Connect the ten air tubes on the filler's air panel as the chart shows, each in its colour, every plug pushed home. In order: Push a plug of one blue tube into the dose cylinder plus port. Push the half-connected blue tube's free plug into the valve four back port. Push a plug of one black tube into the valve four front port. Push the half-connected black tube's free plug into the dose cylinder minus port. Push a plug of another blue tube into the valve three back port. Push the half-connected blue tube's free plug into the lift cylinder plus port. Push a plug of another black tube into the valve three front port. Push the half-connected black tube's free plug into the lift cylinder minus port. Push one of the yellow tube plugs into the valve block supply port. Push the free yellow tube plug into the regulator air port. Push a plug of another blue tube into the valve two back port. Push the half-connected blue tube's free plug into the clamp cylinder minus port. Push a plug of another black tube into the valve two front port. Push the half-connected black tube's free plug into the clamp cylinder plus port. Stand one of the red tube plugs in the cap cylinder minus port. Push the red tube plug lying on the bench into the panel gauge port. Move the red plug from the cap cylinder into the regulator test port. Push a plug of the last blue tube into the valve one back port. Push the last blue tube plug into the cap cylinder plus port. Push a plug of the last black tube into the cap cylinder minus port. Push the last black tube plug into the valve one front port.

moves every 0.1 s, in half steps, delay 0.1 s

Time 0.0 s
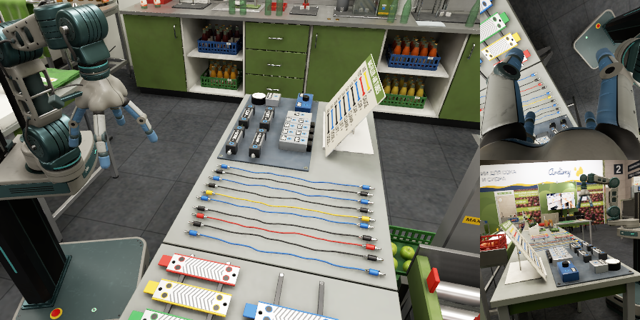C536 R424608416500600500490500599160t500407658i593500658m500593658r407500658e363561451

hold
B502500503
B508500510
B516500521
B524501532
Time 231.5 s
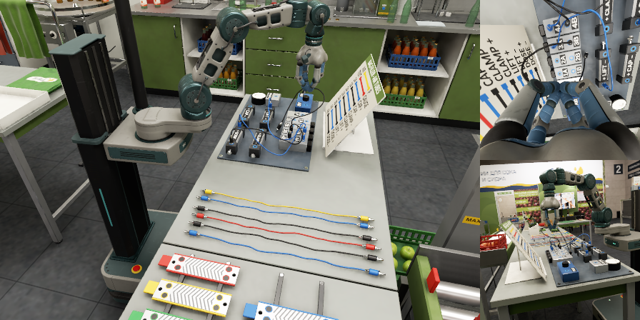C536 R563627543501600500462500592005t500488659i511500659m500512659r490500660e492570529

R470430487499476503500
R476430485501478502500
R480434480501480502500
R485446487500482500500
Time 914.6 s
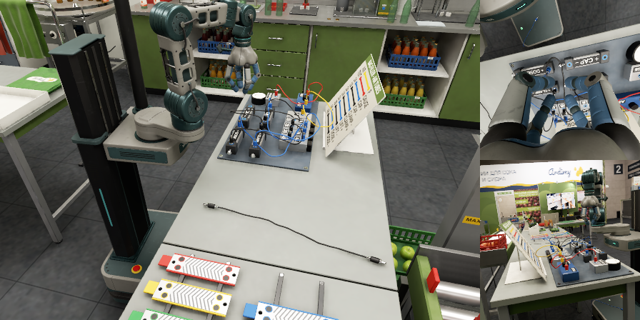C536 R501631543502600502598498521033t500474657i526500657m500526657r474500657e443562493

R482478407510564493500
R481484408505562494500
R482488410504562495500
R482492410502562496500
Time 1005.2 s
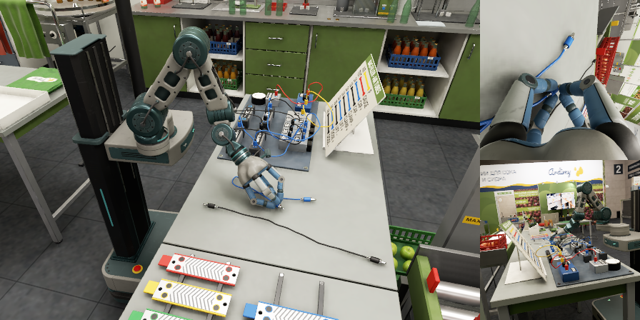C536 R527675436562558447485442420011t500481656i510500651m500511651r481500655e464573482

R501492502t500504498i502500501m500502501r508500497
Rt500502499i504500502m500505502r505500498
Ri504500502m500504502r505500498
hold
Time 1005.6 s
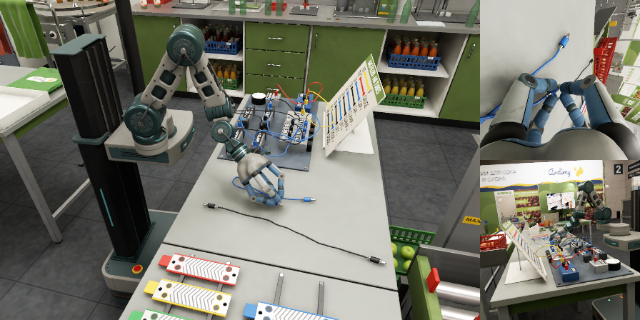C536 R527674436563557447485442420016t500479656i514500653m500514653r480500656e463573482

R503490501501494502500t500504499i501500501
R505476502502488504500e447482484
R508458503505480506500i499500499m500499499r507500497
R510444507508470508500i499500499
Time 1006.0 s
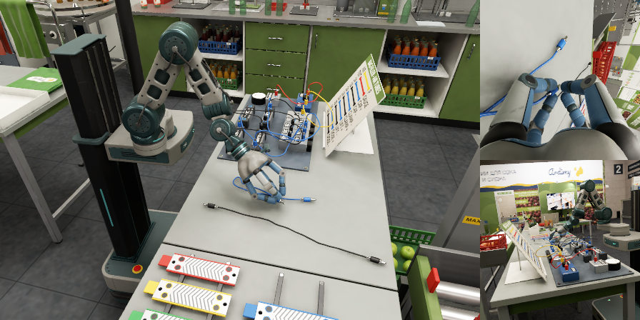C536 R529670437565560453494443418016t500480656i515500654m500515654r480500656e453569479

R512434512509464511500t500506497i497500498m500497498r509500496
R511428515508464514500t500507497i496500498m500496498r511500495
R511426519506464515500t500508496i495500497m500494497r512500494
R510426522507464516500t500509496i494500497m500494497r514500493
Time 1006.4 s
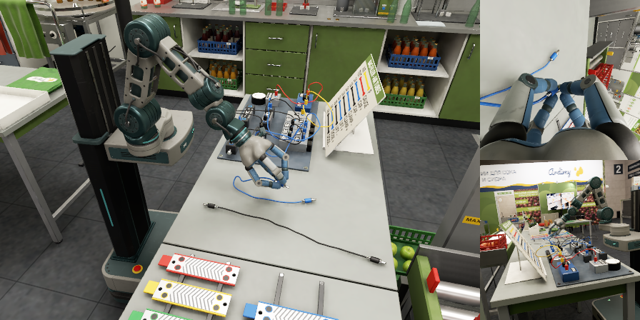C536 R531655440568568473520448417013t500480656i512500652m500512652r481500656e435564476

R502422525508466518500t500510495i493500496m500493496r516500492
R495416528507468521500i494500497m500494497
R489412534504470524500
R485414540503470527500
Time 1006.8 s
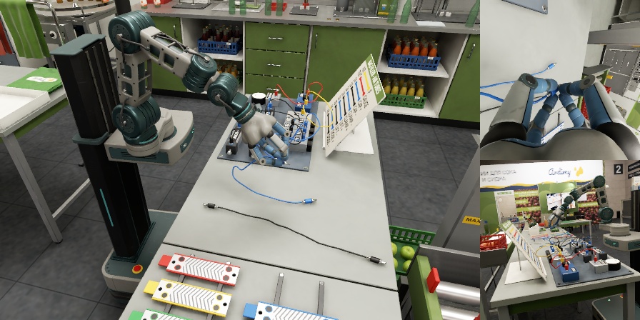C536 R530638447561579491546456423011t500481656i510500651m500510652r481500656e427562478

R482420543503472527500
R482432543503472527500
R486448543501472528500
R495466544499472527500
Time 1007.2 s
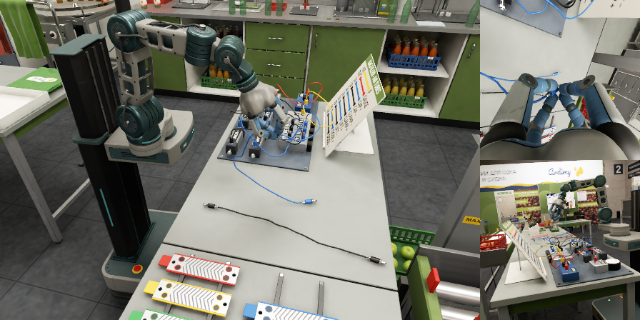C536 R525623456545589503568468435011t500481656i510500651m500510652r481500656e429562479

R502480543497470528500
R503490542496470526500
R506496543494472527500
R507498545493472525500
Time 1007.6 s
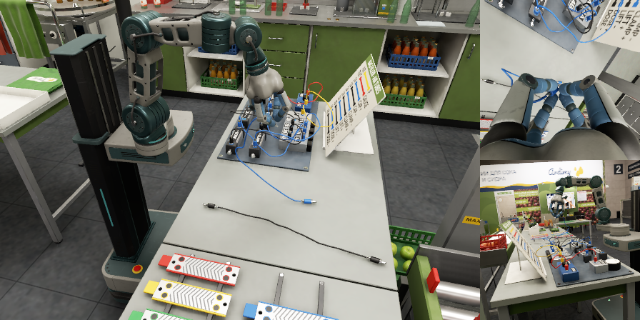C536 R525620466527596508586480452011t500481656i510500651m500510652r481500656e440563478

R510498546492470526500
R510498546491470524500
R510500548490470522500
R511500550489470520500
